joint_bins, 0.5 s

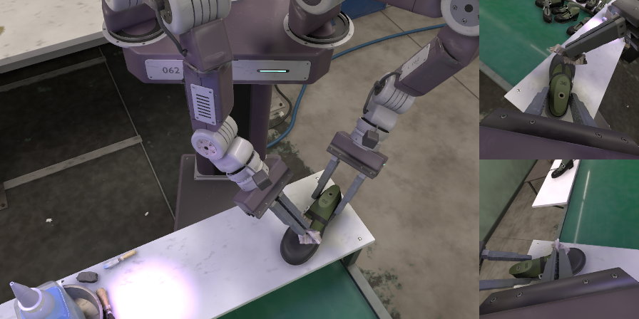R joints -32 61 115 146 42 21, 402 157 79, 33 63 -71, 76 -62 -20, 4. L joints 43 65 138 119 47 -30, 324 228 47, 49 -44 -76, -64 -77 3, 47. Torso joints 676. Camera 807 36 859, -59 0 -81, 0 100 0

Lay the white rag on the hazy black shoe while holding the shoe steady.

127 145 119 135 137 119 0 128 128 128 128 128 128 89 128
